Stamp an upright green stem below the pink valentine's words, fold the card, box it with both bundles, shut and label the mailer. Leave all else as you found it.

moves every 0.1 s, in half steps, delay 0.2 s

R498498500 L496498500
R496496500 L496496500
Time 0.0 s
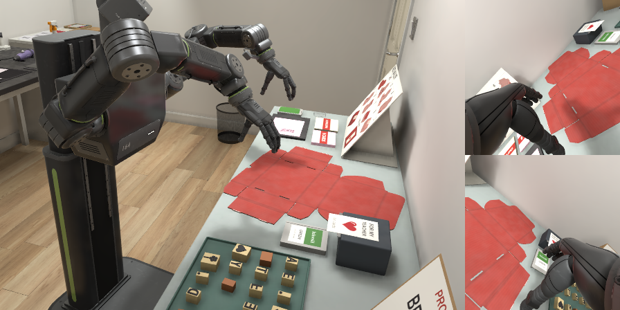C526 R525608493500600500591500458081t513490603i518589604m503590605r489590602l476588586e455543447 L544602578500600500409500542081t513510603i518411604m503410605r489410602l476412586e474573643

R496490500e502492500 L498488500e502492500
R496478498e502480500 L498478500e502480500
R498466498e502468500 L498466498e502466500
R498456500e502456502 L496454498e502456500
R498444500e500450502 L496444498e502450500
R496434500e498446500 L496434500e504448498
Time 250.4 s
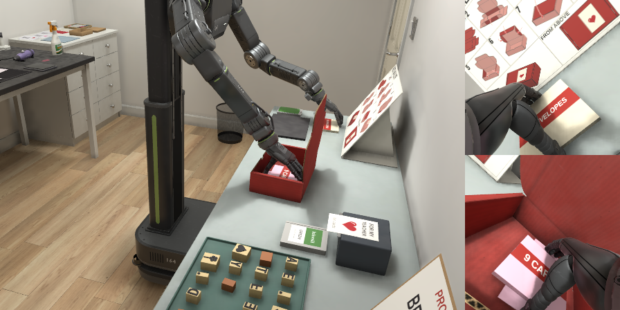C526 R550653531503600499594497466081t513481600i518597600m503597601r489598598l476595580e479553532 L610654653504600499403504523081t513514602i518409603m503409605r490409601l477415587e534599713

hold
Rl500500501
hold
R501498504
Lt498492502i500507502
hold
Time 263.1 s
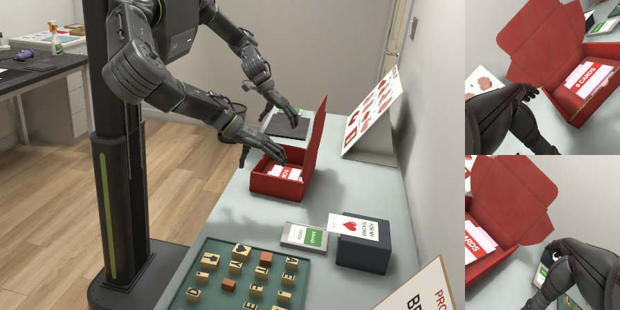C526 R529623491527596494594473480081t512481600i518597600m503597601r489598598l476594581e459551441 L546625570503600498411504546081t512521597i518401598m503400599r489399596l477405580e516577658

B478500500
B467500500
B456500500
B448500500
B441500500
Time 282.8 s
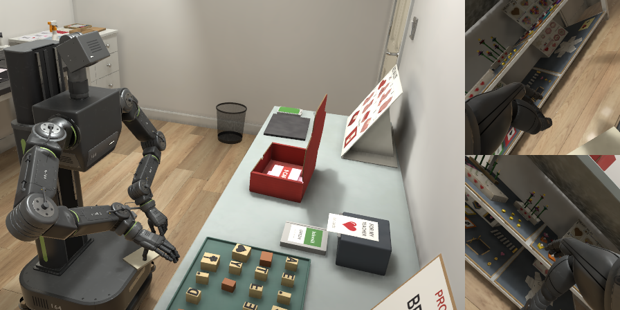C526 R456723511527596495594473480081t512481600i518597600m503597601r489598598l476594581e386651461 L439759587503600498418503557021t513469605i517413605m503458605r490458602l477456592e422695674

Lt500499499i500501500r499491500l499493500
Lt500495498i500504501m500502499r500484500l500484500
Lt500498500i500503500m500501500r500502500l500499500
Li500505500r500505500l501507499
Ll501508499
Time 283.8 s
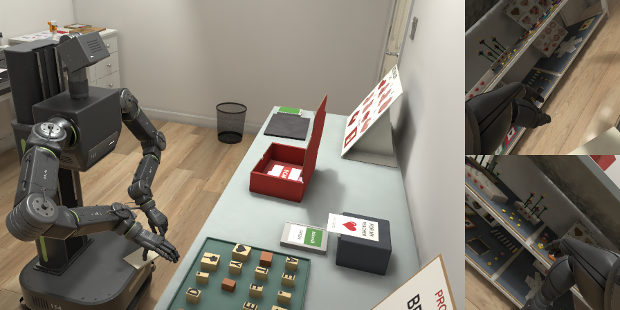C526 R456723511527596495594473480081t512481600i518597600m503597601r489598598l476594581e386651461 L439759587503600498418503557011t513464605i517423605m503458606r489457602l477456592e422695674

Li500504500
Li500504500
Li500504500
Li500504500
Li500505500
Li500505500
Lm500500499
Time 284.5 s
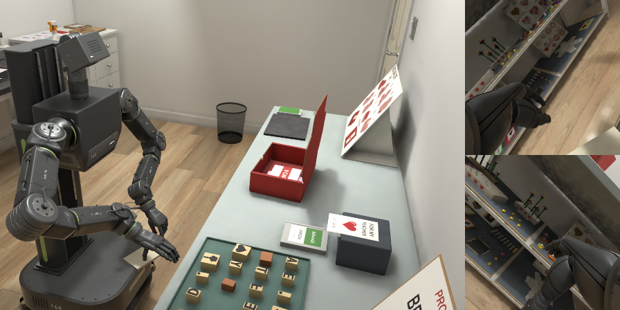C526 R456723511527596495594473480081t512481600i518597600m503597601r489598598l476594581e386651461 L439759587503600498418503557006t513464605i517432605m503458606r489458602l477456592e422695674

Lt499506501i501497501m500496501r500501499
Lt499519503i501489501m500487503r502509490l503504497
Lt500534501i502480499m501470503r503514473l508513484
Lt501537498i502481498m502463500r502507461l507513469
Lm502467497r500499469l502504466
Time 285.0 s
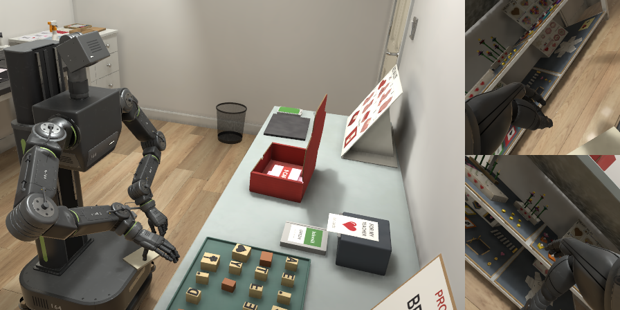C526 R456723511527596495594473480081t512481600i518597600m503597601r489598598l476594581e386651461 L439759587503600498418503557025t512476607i518427607m503449608r491465595l479460589e422695674

Lt500516497i501495499l498497477
Ll499498491
Lr500500499
L501500504501496502500t500495501i500504501m500503499r500499497l500500498
L505506511499486513500t500489501i500509501m500509499
L510512520500476521500t500488501i500513500m500511499
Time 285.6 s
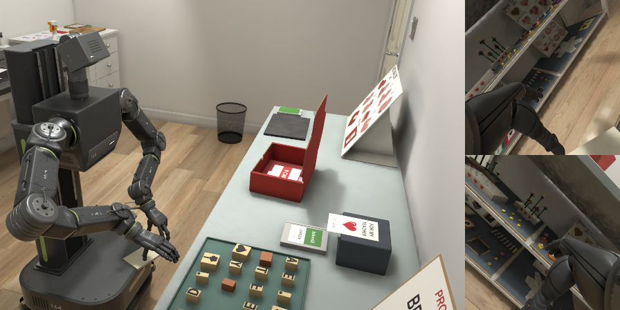C526 R456723511527596495594473480081t512481600i518597600m503597601r489598598l476594581e386651461 L439759587503600498418503557081t513510603i520411604m505411606r492468558l483468552e422695674

L514516525500468527500i500512500m500512500
L514518527500466529500t500494501i500511500m500513501
L516516527501464531500i500506500m500512500
L517518529501464531500t500497498i500505500m500505500
L517518529501464531500t500493499i500504500m500503500
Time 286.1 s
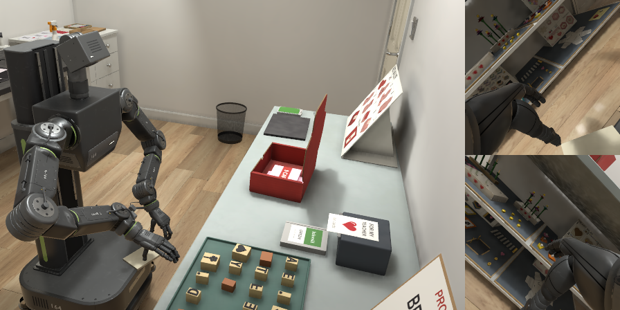C526 R456723511527596495594473480081t512481600i518597600m503597601r489598598l476594581e386651461 L440762590489599497410491543056t513496606i520428605m505427605r492467555l482467550e422695675

L517518529501464531500t500502500i500501500
L517518529501464531500t500497500i500504500m500505500r500499499l500500499
L515518529501464531500t500497500i500501500m500501500r500499500l501500500
L515518529500464529500t500496500l501500500e511492503
L515520529500464529500t500500499
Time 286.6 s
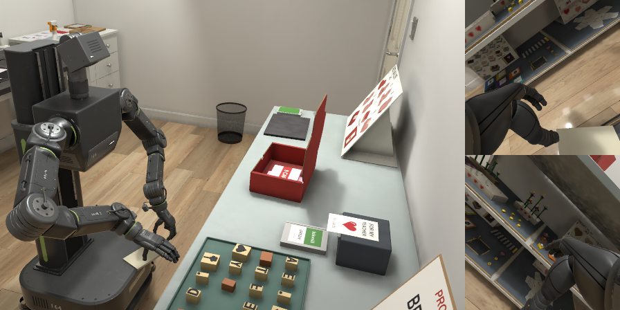C526 R456723511527596494594473480081t512481600i518597600m503597601r489598598l476594581e386651461 L443766596468595492406470519046t513493605i520434605m505435605r492466555l482467550e422694676

L515520529500464529500t500496500i500503500m500502500r500500499l500500499
L515520529501464531500t500497500i500500499m500499500r500501500l499500500
L515520531501464531500t500498500i500499500m500499500
L515520529501464531500r500500501
L513520530498464530500
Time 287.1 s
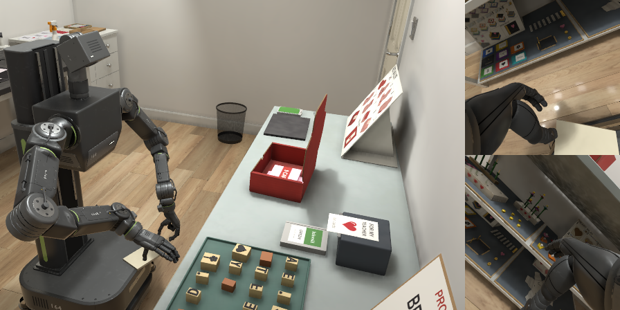C526 R456723511527596494594473480081t512481600i518597600m503597601r489598598l476594581e386651461 L445770602452586481413450495039t513487605i520436605m505436605r492466555l482467550e424692676

L510522526498464530500l501500500
L506524527496464528500
L503524524493464527500
L503526524491462527500
L500528523491462526500
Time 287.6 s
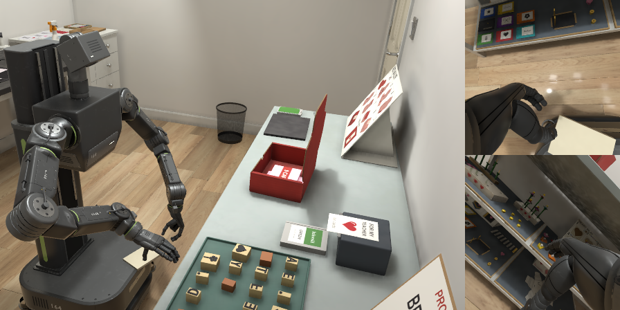C526 R456723511527596494594473480081t512481600i518597600m503597601r489598598l476594581e386651461 L447774607441573466430433475040t513487604i520434605m505434605r492466556l482467550e424692676

L498530521488462524500
L493530519486462523500
L490530515483462521500
L485532515483462520500
L482534511482462518500
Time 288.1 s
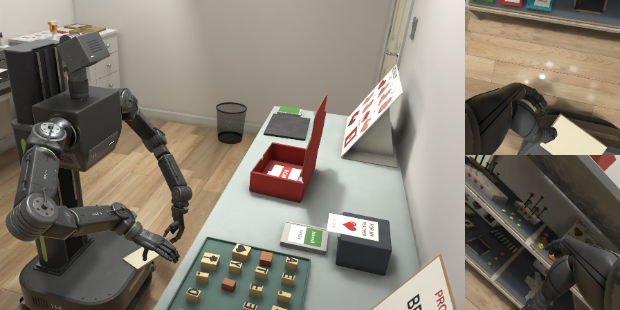C526 R456723511527596494594473480081t512481600i518597600m503597601r489598598l476594581e386651461 L447779611441559445452419466040t513487604i520434605m505434605r492466556l482467550e422693677

L482536509480460518500
L479536508480460516500
L479536508479460514500
L477536509479460514500
L477536509479460514500
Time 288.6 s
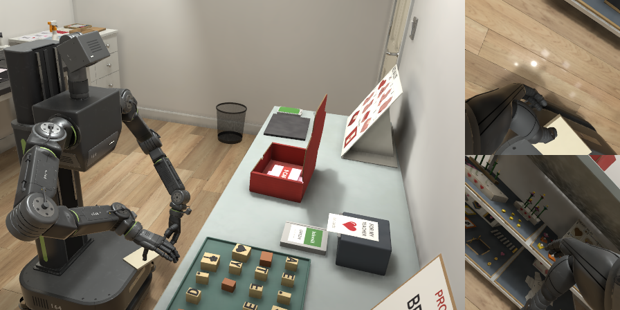C526 R456723511527596494594473480081t512481600i518597600m503597601r489598598l476594581e386651461 L444786612452542423474409467040t513487604i520434605m505434605r492466556l482467550e416696676

L475536507479460514500
L477532507481464514500
L483522505486476510500
hold
hold
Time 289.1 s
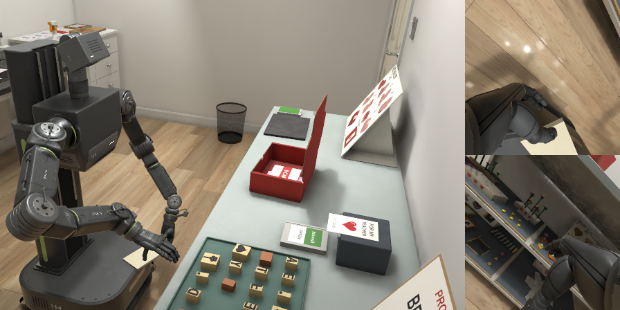C526 R456723511527596494594473480081t512481600i518597600m503597601r489598598l476594581e386651461 L440793613472524407492403477040t513487604i520434605m505434605r492466556l482467550e408701671

hold
L500500500
hold
L497500488
L493500475500504500500
L489500463500506500500
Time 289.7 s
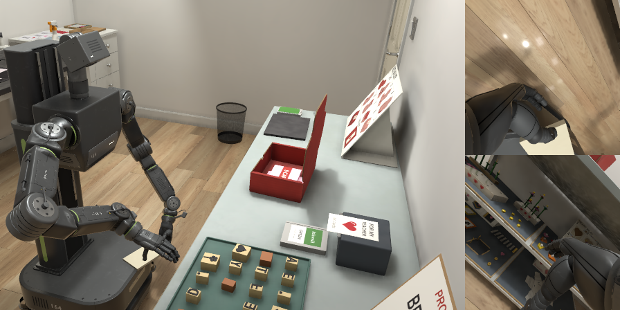C526 R456723511527596494594473480081t512481600i518597600m503597601r489598598l476594581e386651461 L439794613477521405495402480040t513487604i520434605m505434605r492466556l482467550e407702670

L488500458500508500500
L487500456500508500500
L488500460500508500500e511504487
L492500471
hold
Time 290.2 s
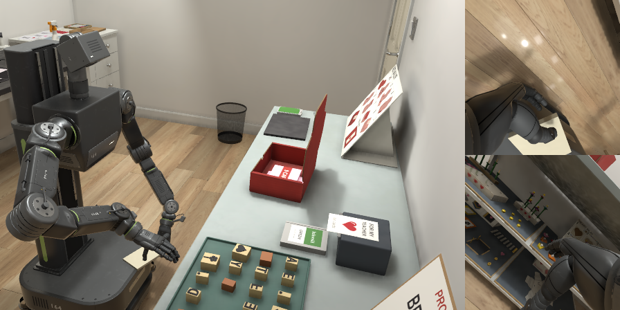C526 R456723511527596494594473480081t512481600i518597600m503597601r489598598l476594581e386651461 L437794605473521406495402480040t513487604i520434605m505434605r492466556l482467550e407703667

hold
hold
hold
Lt500496500i500504500m500504500
Lt500495500i500505500m500505500
Li500505500m500505500
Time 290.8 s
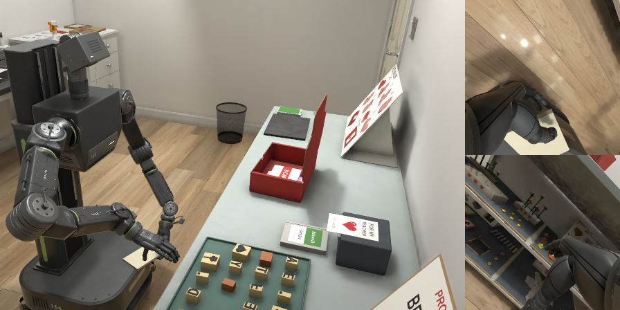C526 R456723511527596494594473480081t512481600i518597600m503597601r489598598l476594581e386651461 L436794603471521407494402480040t513487604i520434605m505434605r492466556l482467550e408703666

Lt500496500i500505500m500505500
Lt500496500i500505500m500505500
Li500505500m500505500
Lt499496500i500505500m500505500
Lt499496500i500505500m500505500
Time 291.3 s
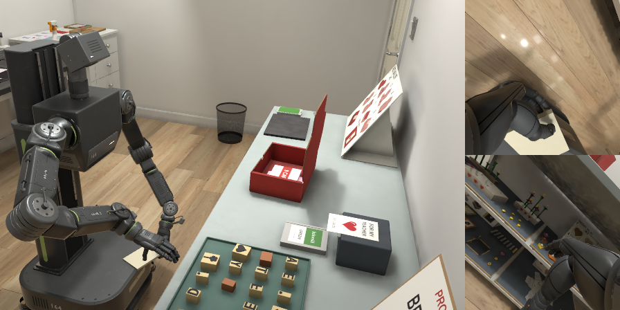C526 R456723511527596494594473480081t512481600i518597600m503597601r489598598l476594581e386651461 L436794603471521407494402480025t513480604i520443605m505443605r492466556l482467550e408703666

Lt500496500i500506500m500505500
Lt500496500i500506500m500505500
Lt500495500i500506500m500505500
Lt500495500i500506500m500505500
Lt500495500i500506500m500506500
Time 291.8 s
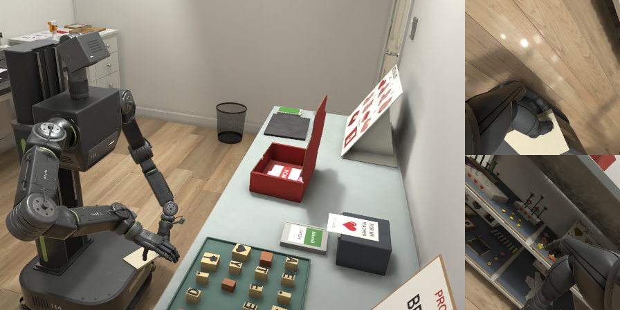C526 R456723511527596494594473480081t512481600i518597600m503597601r489598598l476594581e386651461 L436794603471521407494402480011t513475605i520451606m505451606r492466556l482467550e408703666

Lt500497499i499503499m500502499
Lt501487495i498507496m500505496r500500498l500500499
Lt503477490i497511494m499509494l500500498
Lt504472487i497513493m499511493r500500497
Lt503474489l501500498
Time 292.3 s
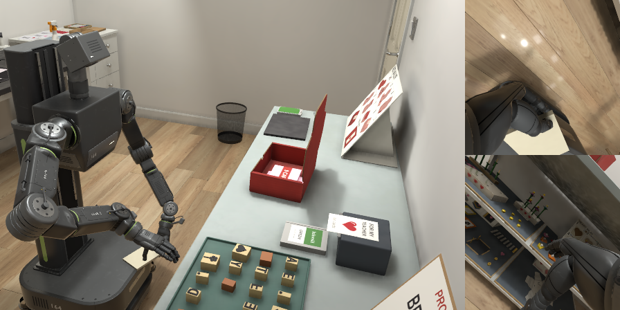C526 R456723511527596494594473480081t512481600i518597600m503597601r489598598l476594581e386651461 L436794603471521407494402480006t512473604i520455606m505454605r492466555l482467549e408703666

Lm500512494r500500498l501500498
Lr500500498
Lr500500498l500500498
hold
Li495514494r500500498l500500498
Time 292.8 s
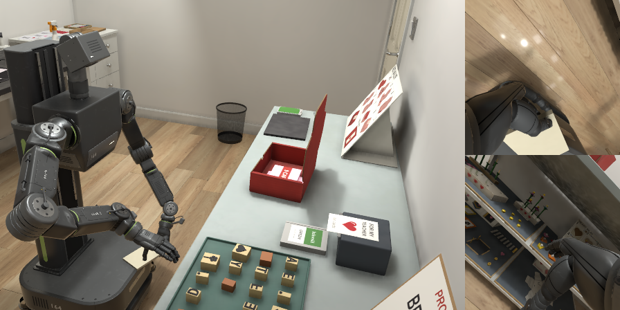C526 R456723511527596494594473480081t512481600i518597600m503597601r489598598l476594581e386651461 L436794603471521407494402480004t512472604i522455605m501455605r492466551l483467546e408703666

L499490498
L499476498
L498466501t503474488i496514493m504512493r499499498l500499499
L499460502
L498458501
L500456500
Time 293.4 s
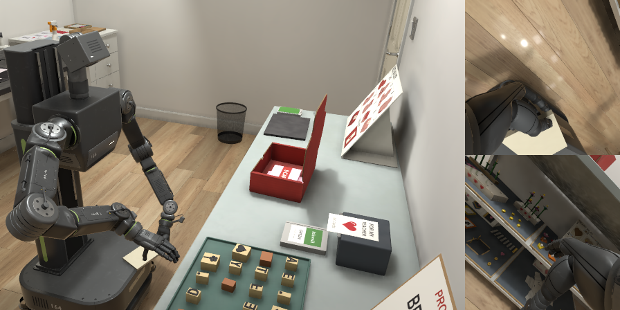C526 R456723511527596494594473480081t512481600i518597600m503597601r489598598l476594581e386651461 L436791602471521407494402480004t512472604i521455606m501455605r492466549l482467544e408702669

L500458500
L500458500
L500466500
hold
hold
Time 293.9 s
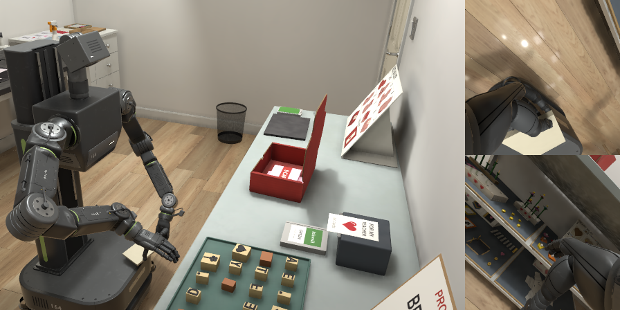C526 R456723511527596494594473480081t512481600i518597600m503597601r489598598l476594581e386651461 L436783602471521407494402480004t512473604i521456605m501456604r491466548l482466544e408698676

hold
Lt502473488i495513494r500499499l500499499
hold
L503492495
L520468482501494498500
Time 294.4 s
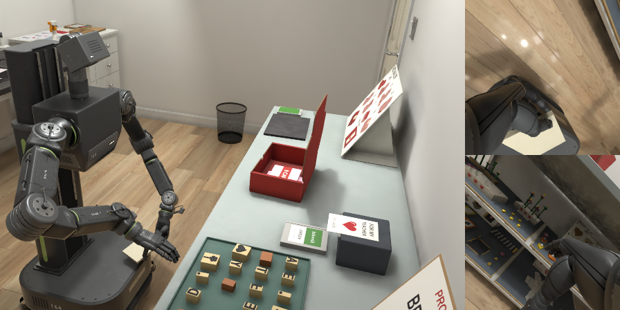C526 R456723511527596494594473480081t512481600i518597600m503597601r489598598l476594581e386651461 L436780602471521407494402480004t512473604i521456605m501456604r491465548l482466543e408697678

L538444466503488495500
L552426456505484494500
L555418451505482494500
L556416450505482494500
L556416448503482495500
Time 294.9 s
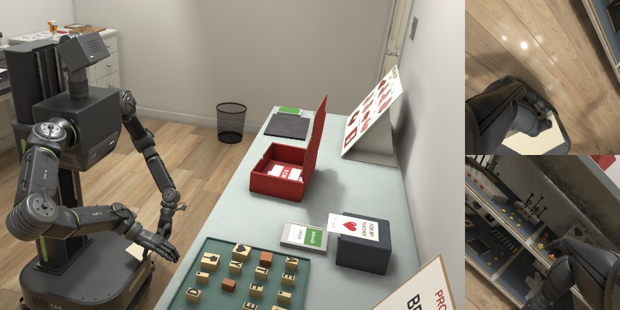C526 R456723511527596494594473480081t512481600i518597600m503597601r489598598l476594581e386651461 L441774598476523406493403478004t512473604i520456605m501456604r491465547l482465543e409695679

L556416448503482495500
L554416449505482494500
L556416450505482494500t502472488i496514493r500499500
L556416448505482494500e530506475
L556418450503482495500
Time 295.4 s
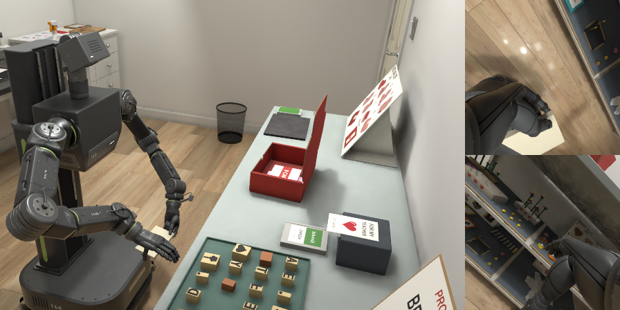C526 R456723511527596494594473480081t512481600i518597600m503597601r489598598l476594581e386651461 L454757588489527404493404473004t511473604i520456605m501456604r491465547l482465543e414694679

L556418450505482494500i493514492
L556416448503482495500
L556416448505482494500
L554416449505482494500t504471487i496512494m503512493
L554416449505482494500
